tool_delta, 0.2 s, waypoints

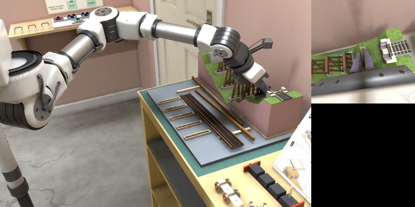R 296 464 826, 59 77 23, 34 2 -94, 12. Camera 589, -4 52 86, 100 7 0

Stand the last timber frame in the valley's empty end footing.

R500500500500500500500
